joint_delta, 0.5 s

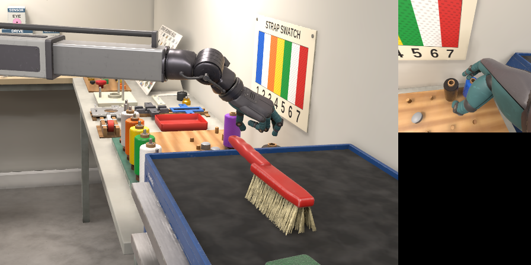R joints 23 90 244 24 -49 7, 870 -240 179, 24 41 -88, 87 -49 1, 68, tips 15 6 122, 24 89 123, 7 89 123, -8 31 78, -18 32 70. Torso joints 607. Base. Camera 332 -1589 589, 26 92 -28, 96 -26 4

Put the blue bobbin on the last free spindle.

R512473554440556608501t500499499m500500500r500500500l501500500
